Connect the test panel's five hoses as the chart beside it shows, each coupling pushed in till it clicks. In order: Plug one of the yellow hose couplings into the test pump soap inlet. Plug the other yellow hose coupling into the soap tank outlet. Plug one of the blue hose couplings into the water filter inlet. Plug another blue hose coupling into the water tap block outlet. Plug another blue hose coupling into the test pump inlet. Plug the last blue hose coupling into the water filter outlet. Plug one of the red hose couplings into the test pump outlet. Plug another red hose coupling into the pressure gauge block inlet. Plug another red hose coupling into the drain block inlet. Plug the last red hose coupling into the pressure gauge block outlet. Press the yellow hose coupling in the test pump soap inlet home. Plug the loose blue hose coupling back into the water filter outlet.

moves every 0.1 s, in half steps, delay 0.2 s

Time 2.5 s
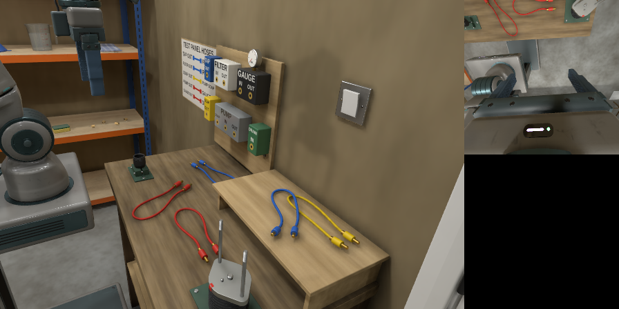C525 R436534392499600500551501414110e352486413

hold
E510499
E534496
E561493
E577491
E570492
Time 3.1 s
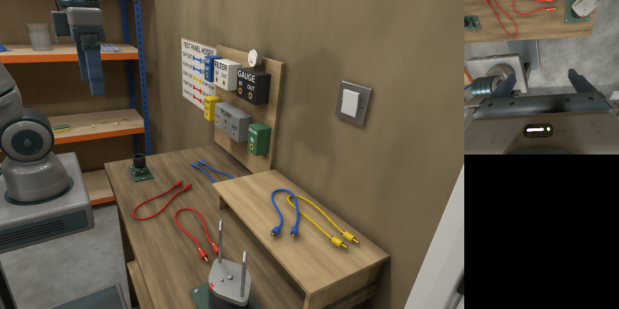C525 R436534392499600500551501414110e352486413

hold
hold
hold
hold
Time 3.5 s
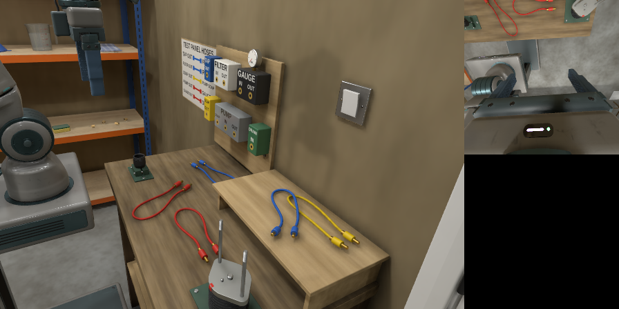C525 R436534392499600500551501414110e352486413

hold
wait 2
R528514501497510497496
R558528502493518495489
R582540506492526494500
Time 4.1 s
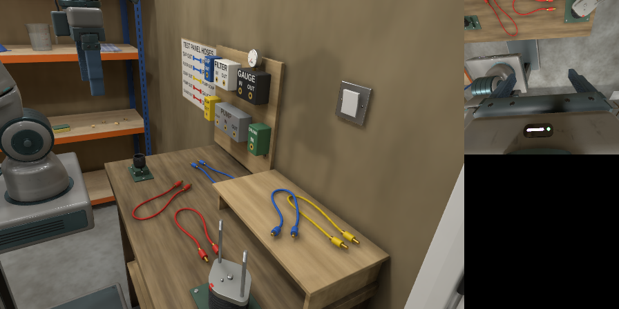C525 R437535392500600500550500413110e352486413

R595546507491532490493
R600550505492534488500
R604552505490534487493
R606552506490534487500
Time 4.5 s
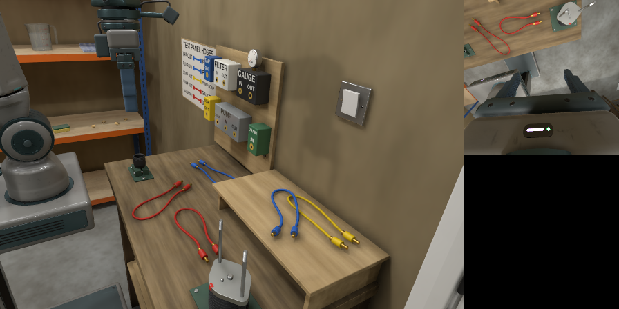C525 R455544393504600493530492405092e366482422

R604552507493534486493
R604550507494536484500
R604550505493536482493
R606552506493534482500
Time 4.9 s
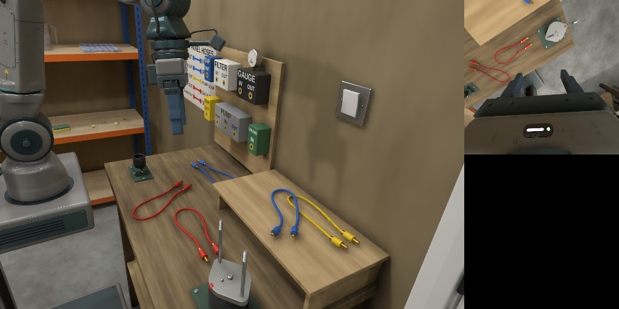C525 R477555394510598485504485401078e389483436

R604552507494532482493
R604552507495532481500
R604550507495534481493
R604550507495534481500
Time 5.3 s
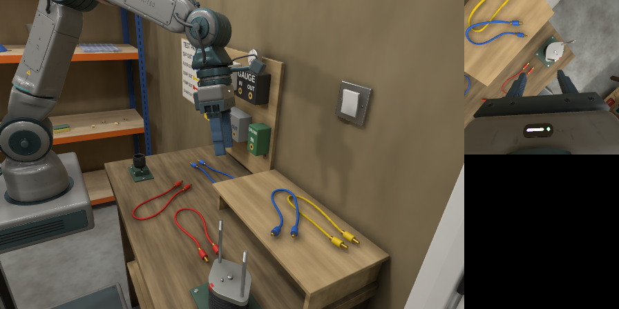C525 R500567394517596476477480405064e410490446

R606550506498532480493
R604550507499532478500e582574528
R604550507499532478493
R605550507497530477500
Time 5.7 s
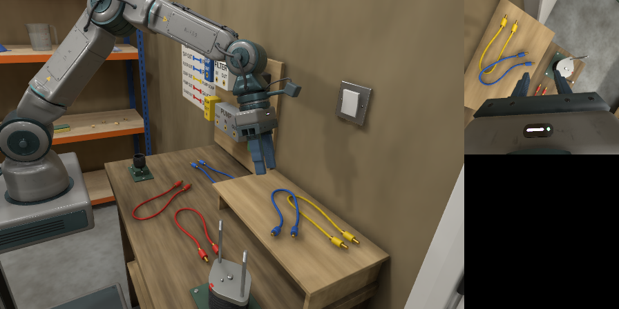C525 R523578395523592468451483415050e430503452

R604550505499530478493
R600548505499530476500
R593544506499528476497
R574534505500520480500
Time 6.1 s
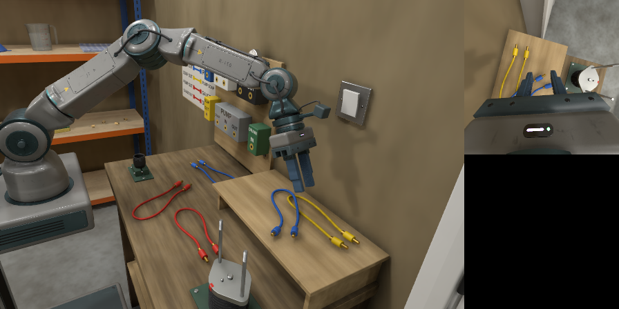C525 R545589396529587460430491429036e447522456

R553524503501514487500
R530512502501508492500
hold
hold
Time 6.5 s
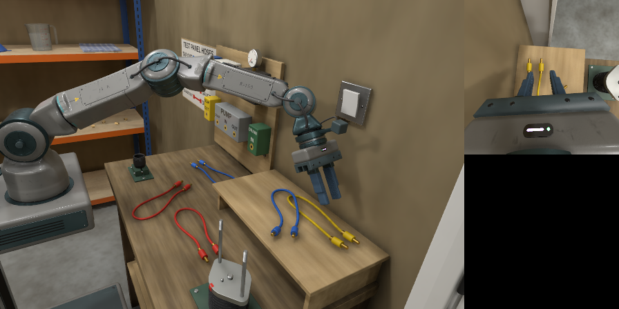C525 R559596397533583455420499440033e457539453

hold
R505524493501504498500
R512548488502508494500
R513564484502510494500
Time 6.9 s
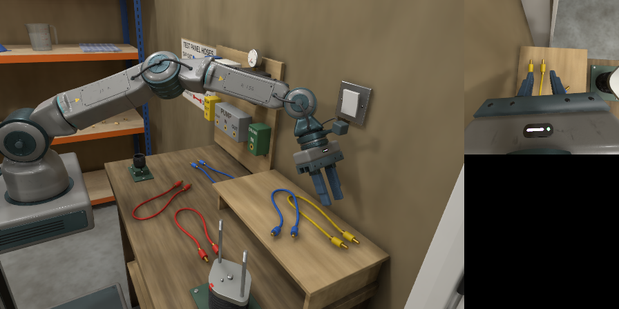C525 R560596397534583455420500440033e457540453

R514566482503510493500
R513564484502508494500
R514556486502506496500
R512544488
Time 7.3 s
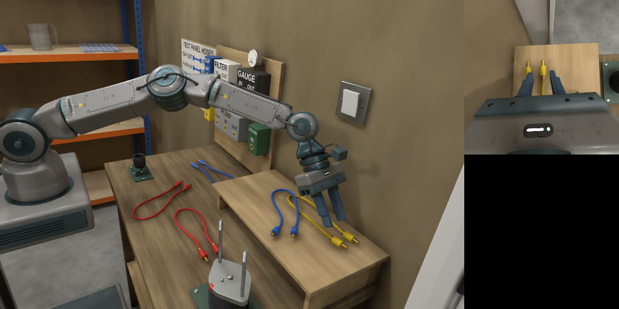C525 R563610393534582454416505447033e461547451

R508532490501500498500
R504516495
R501504498
hold
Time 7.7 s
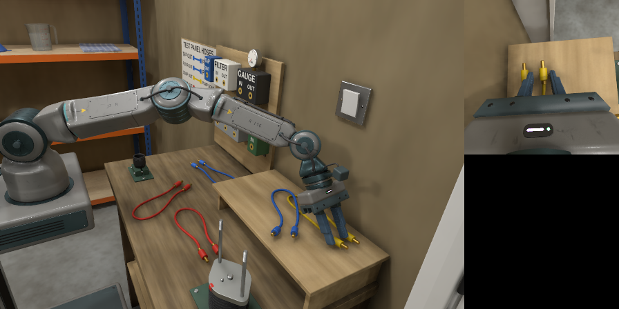C525 R565619391534582454415507448033e463555448

hold
R500500500500500500467
hold
hold
hold
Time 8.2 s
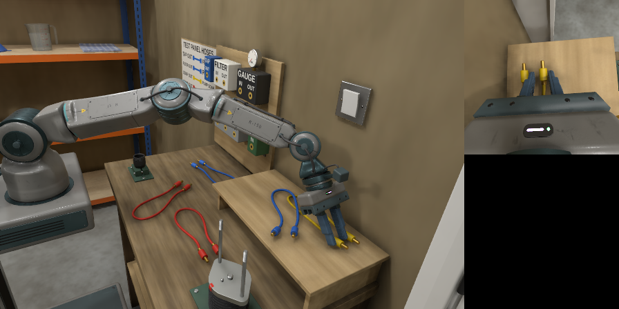C525 R565619391534582454415507448016e464555448

R498494499
R497468503501496503500
R492436508502490505500
R484414517502478510500
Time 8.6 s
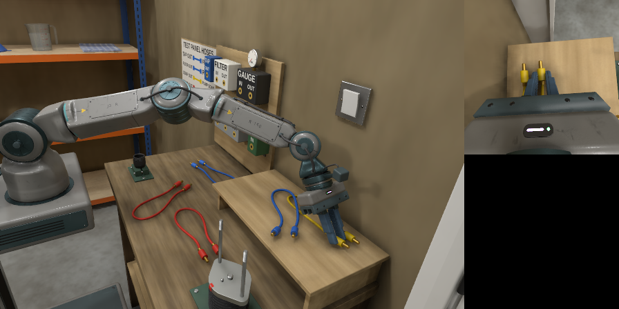C525 R565618391534582454415507448015e463555448

R475408529503468514500e472422505
R471404533502462516500e468420504
R467406536504460517500e465422496
R466408535505458515500e461424490
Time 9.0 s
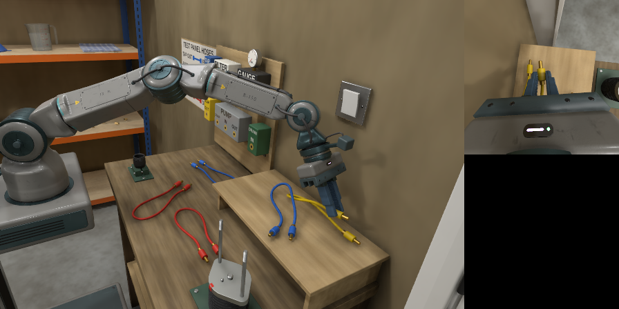C525 R561600395535586462426501433015e459542448

R465408537504458512500e459430489
R463408537502462510500
R462408538503466508500
R460410538503470508500
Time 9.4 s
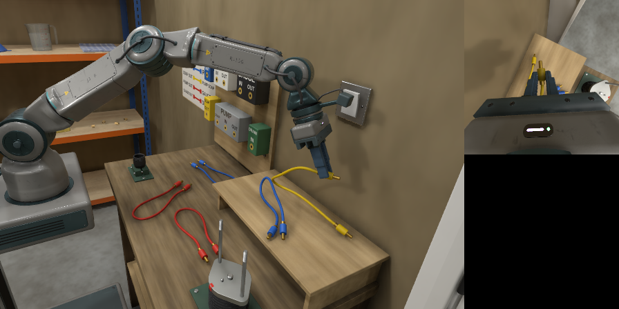C525 R554579404536590476450497413015e451525447

R459410535502474505500
R460410533503478503500
R457410534503480503500
R457412534501482503500
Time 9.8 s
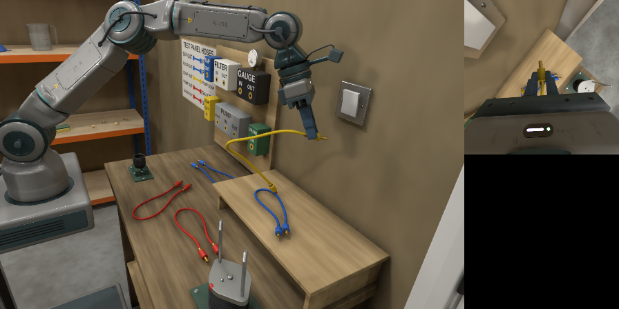C525 R546559412537592486471497404015e441512446

R457412534501484503500
R454416542501484503500
R449422548501484503500
R446432557502484501500
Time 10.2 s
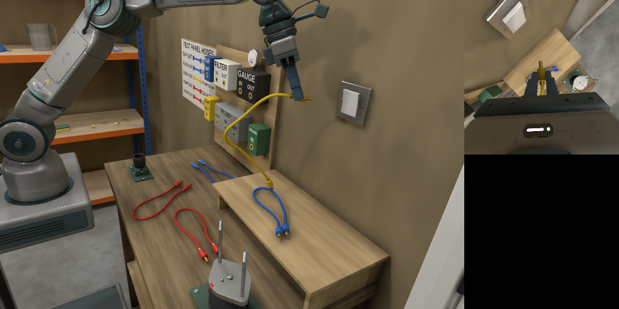C525 R536540420537593492484498401015e432503445

R445444564502484501500
R454458557501488503500
R466470544501492503500e470486515
R482484523500494500500
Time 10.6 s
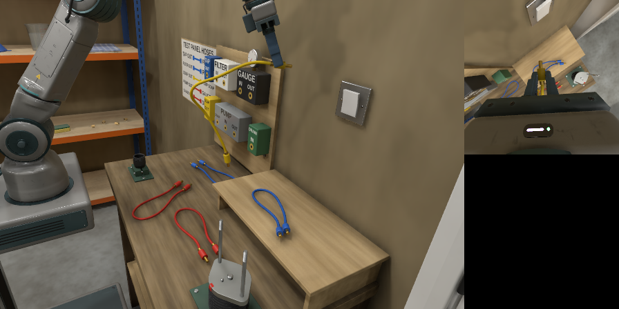C525 R525526432537593497496498400015e420496447

hold
hold
hold
R501500503
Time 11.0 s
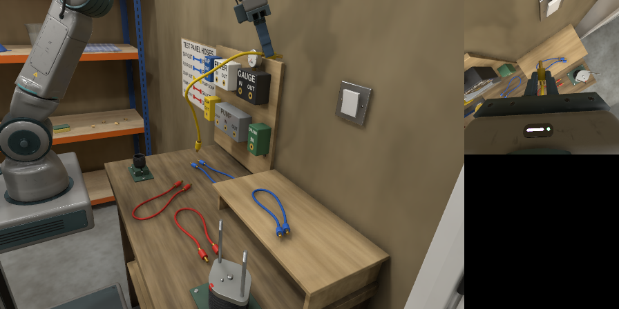C525 R521523437537593498499498400015e416493449

hold
hold
hold
hold
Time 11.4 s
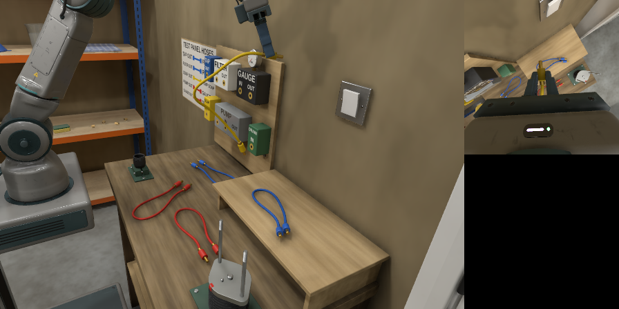C525 R522523437537593498499498400015e416494449

hold
hold
hold
hold
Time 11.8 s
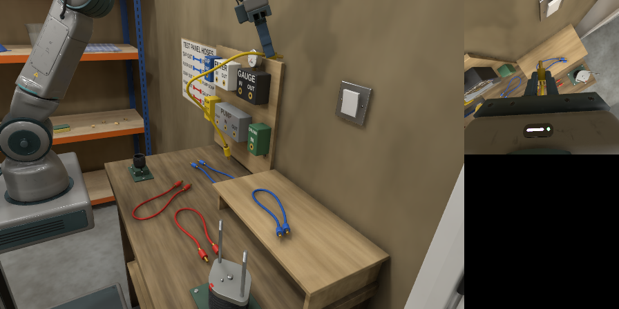C525 R522523437537593498499498400015e416494449

hold
hold
hold
hold
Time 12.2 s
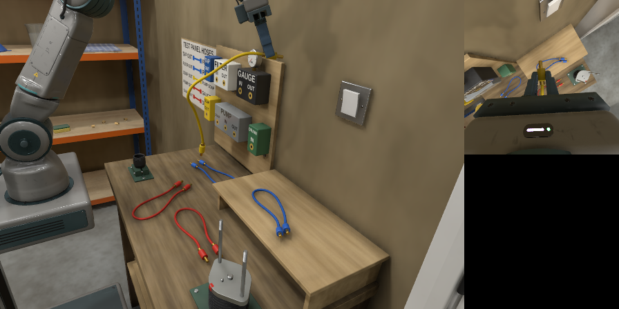C525 R522523437537593498499498400015e416494449

hold
hold
hold
hold
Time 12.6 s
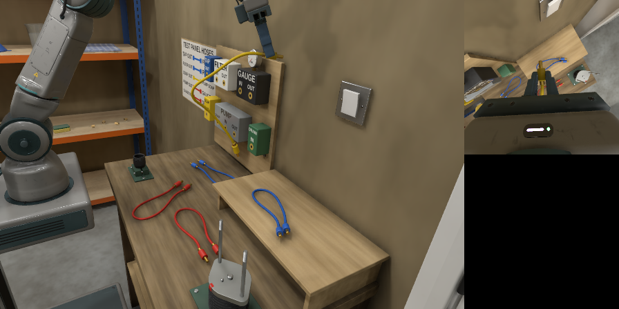C525 R522523437537593498499498400015e416494449

hold
hold
hold
hold
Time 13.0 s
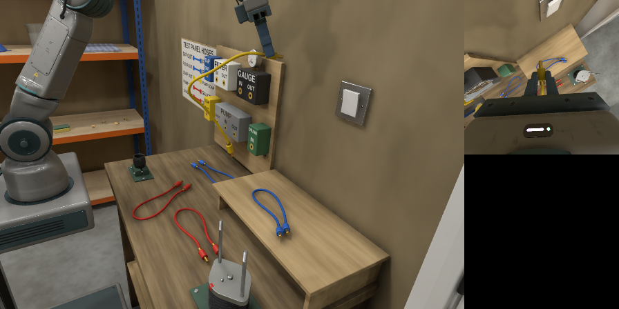C525 R522523437537593498499498400015e416494449

hold
hold
hold
hold
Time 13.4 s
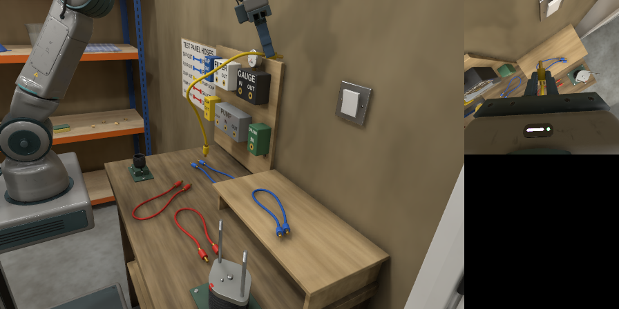C525 R522523437537593498499498400015e416494449

hold
hold
hold
hold
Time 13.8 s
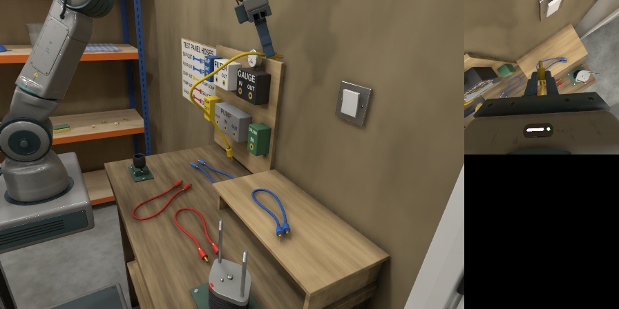C525 R522523437537593498499498400015e416494449

hold
hold
hold
hold
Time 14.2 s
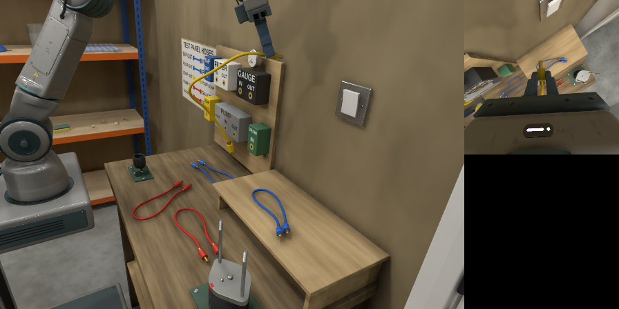C525 R522523437537593498499498400015e416494449

hold
hold
hold
hold
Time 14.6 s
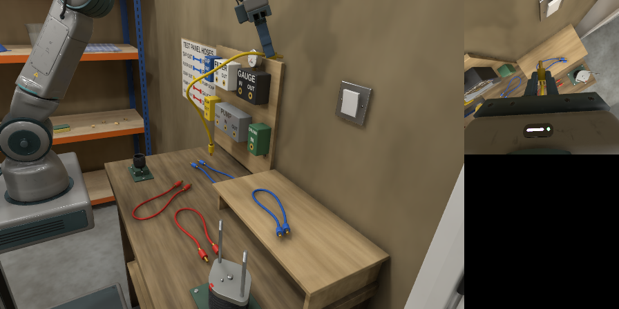C525 R522523437537593498499498400015e416494449

hold
hold
hold
hold
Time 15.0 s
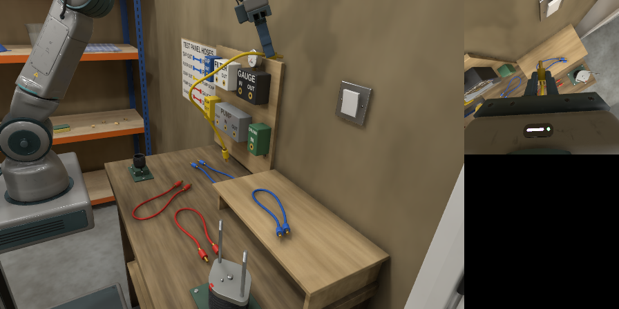C525 R522523437537593498499498400015e416494449

hold
hold
hold
hold
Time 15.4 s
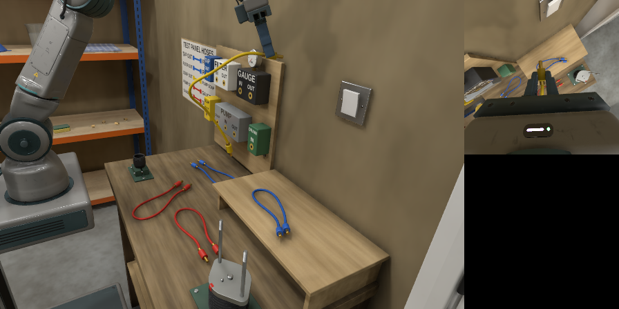C525 R522523437537593498499498400015e416494449

hold
hold
hold
hold
